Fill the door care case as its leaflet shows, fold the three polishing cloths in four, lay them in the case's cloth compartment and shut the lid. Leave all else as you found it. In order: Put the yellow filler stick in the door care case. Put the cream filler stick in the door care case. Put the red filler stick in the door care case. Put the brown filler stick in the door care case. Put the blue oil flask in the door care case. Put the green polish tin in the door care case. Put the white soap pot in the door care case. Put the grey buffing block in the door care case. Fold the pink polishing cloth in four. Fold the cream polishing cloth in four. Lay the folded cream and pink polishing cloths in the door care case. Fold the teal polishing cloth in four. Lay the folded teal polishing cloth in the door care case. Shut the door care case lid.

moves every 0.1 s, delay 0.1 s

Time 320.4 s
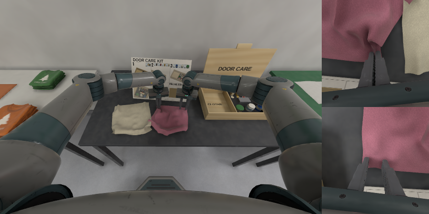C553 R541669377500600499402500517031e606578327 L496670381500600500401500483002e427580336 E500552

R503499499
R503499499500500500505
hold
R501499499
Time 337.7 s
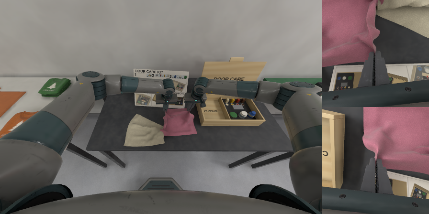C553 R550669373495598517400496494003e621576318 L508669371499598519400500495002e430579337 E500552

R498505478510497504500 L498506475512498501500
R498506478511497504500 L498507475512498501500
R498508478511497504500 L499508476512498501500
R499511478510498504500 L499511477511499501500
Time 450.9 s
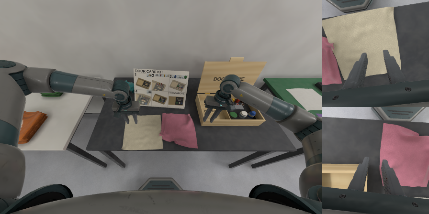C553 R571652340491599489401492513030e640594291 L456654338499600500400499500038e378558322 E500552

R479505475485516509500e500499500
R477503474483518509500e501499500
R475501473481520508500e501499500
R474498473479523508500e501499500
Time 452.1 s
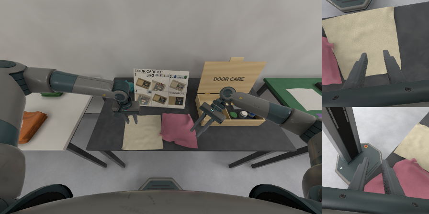C553 R545649318439563451448515584030e642592289 L456654338499600500400499500038e378558322 E500552

R469477516459538504500e502501496
R468476527457541505500e503502494
R467477538458543506500e503504493
R469479545462542507500e502506492
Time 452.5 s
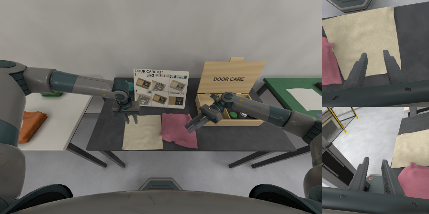C553 R534641322417537459484555582030e643592288 L456654338499600500400499500038e378558322 E500552

R471482547467540507500e502508490
R475485546473537507500e501509490
R480487544477535507500
R485489541480533506500
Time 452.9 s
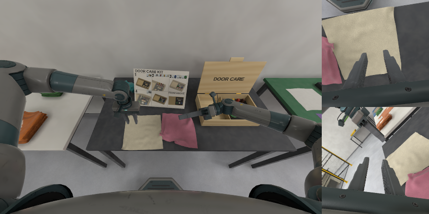C553 R524635338402519491511584553030e644594285 L456654338499600500400499500038e378558322 E500552

R490491539482532505500
R495493537482531505500
R501496535482531505500
R507499533480531505500
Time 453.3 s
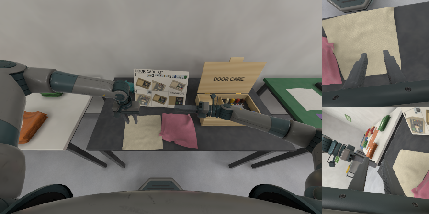C553 R520633352404515524521595525030e645597281 L456654338499600500400499500038e378558322 E500552

R513502532479531505500
R519505532477531506500
R525508532475532507500
R531512531473533508500
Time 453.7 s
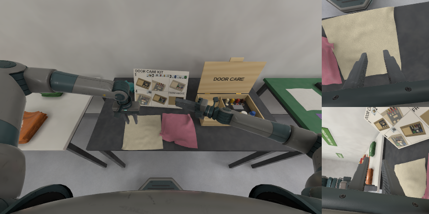C553 R524633364417519553518598493030e645600278 L456654339499600500400499500038e378558322 E500552

R535516531471533510500
R539519529469534511500
R541521526467535513500e495502509
R542523521466535513500e494500512
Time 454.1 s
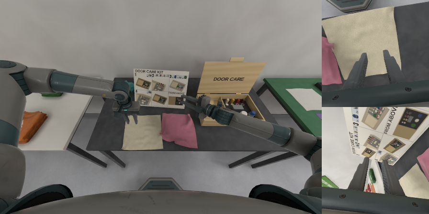C553 R536639375439532572497590457030e644602276 L456654339499600500400499500038e378558322 E500552

R542524516467536514500e493499514
R540525510467536514500
R538525503467536514500
R534522496468535513500
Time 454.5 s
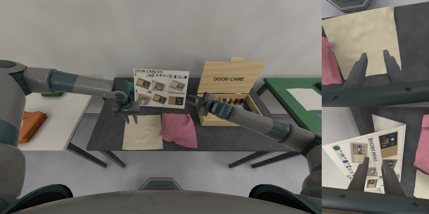C553 R550647381463554575460564434030e643602280 L456654339499600500400499500038e378558322 E500552

R530520489469533512500e492497516
R526517483471532510500e493496516
R523514479472530509500
R519511475474528507500
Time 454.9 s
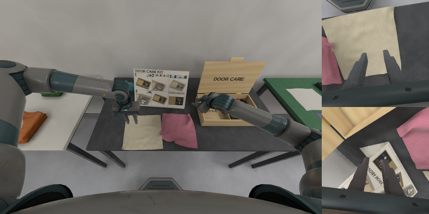C553 R561655379481576562427531440030e640601284 L456654338499600500400499500038e378558322 E500552

R516508472475526506500
R513505471476524504500
R511502470478522503500
R509498470479520502500
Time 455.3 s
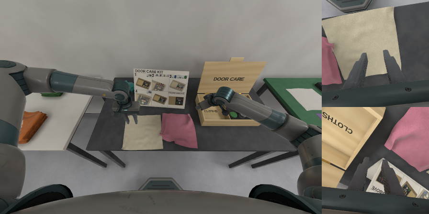C553 R567658370491590542409509460030e639601287 L456654338499600500400499500038e378558322 E500552

R507496471481518501500
R506494473483516500500
R505494474485514500500
R505493476486512499500
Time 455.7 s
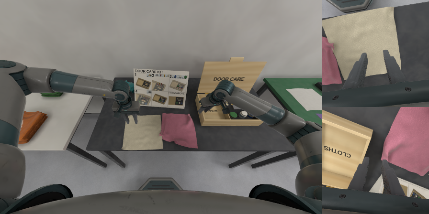C553 R570657361496598522402500481030e637600291 L456654338499600500400499500038e378558322 E500552

R504493479488510499500
R504493482489509499500
R503493485491507499500
R502494487493506499500
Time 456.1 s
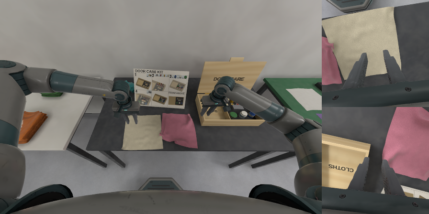C553 R572655354498600508400499494030e636599292 L456654338499600500400499500038e378558322 E500552

R501495490495504499500
R501496493
R500497496498501499500
hold
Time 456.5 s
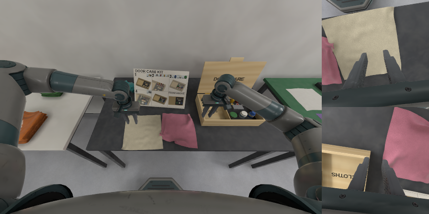C553 R572654350500600501400500500030e635599293 L456654338499600500400499500038e378558322 E500552

hold
hold
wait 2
R501500499
hold
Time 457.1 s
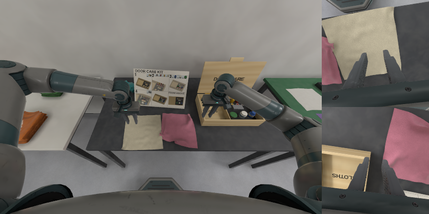C553 R572654350500600500400500500030e635599294 L456654338499600500400499500038e378558322 E500552

hold
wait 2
L500500498499499500500
L502500497499498499500
L507500494498496497500
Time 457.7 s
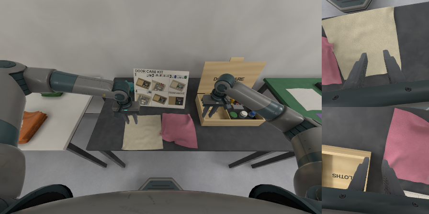C553 R573654350500600500400500500030e635599294 L456654338499600500400499500038e378558322 E500552

L512500491496494495500e501500501
L517500487494491493500e504501502
L522500484492487492500e503502502
L528499481490484490500e502506501
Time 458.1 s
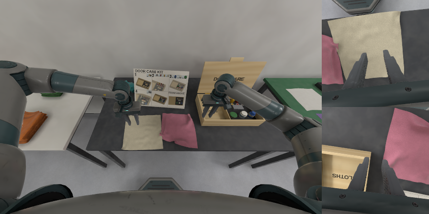C553 R573654350500600500400500500030e635599294 L460654336504600496400504493038e379559322 E500552

L534497479488480488500e502506501
L539494478486477487500e502507501
L544491477483474486500e504506502
L549487478480471485500e504507502
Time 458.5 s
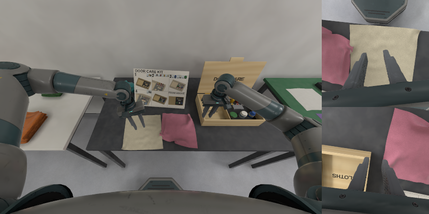C553 R573654350500600500400500500030e635599294 L471654329519597485405514470038e380560322 E500552

L553482480477467484500e503508501
L557477484474464484500e503510501
L559471489471460484500e504510501
L560466496468458484500e504511501
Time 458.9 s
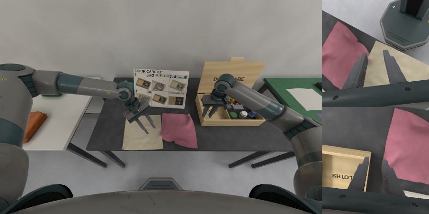C553 R573654350500600500400500500030e635599294 L488649323543586473426516435038e381562323 E500552

L559462505464455484500e503512500
L558459515461453484500e503513500
L554458526457452485500e504515500
L549459537454451485500e504516500
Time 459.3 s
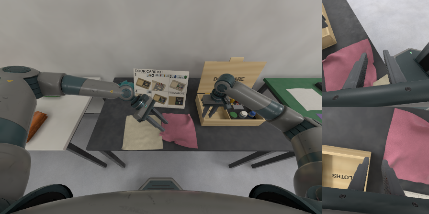C553 R573654350500600500400500500030e635599294 L509637324571565472470492405038e383565324 E500552

L541461548451449485500e504518499
L532467559448449485500e504518499
L522473566447449485500
L512481571447450485500
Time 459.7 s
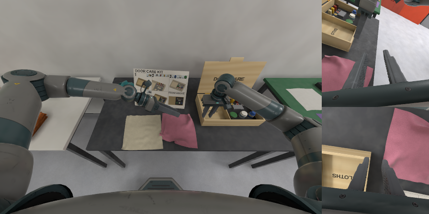C553 R573654350500600500400500500030e635599294 L524624338591540491518441422038e384569324 E500552

L504489570447452486500
L496496567448454486500
L490503563449456487500
L485509557451457488500
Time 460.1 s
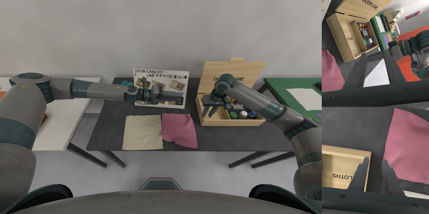C553 R573654350500600500400500500030e635599294 L527619362593529523532406488038e387572325 E500552

L481515551452458489500e513496508
L477521544454459489500e513495508
L474527537455459490500e513495508
L470531528457459491500e512496507
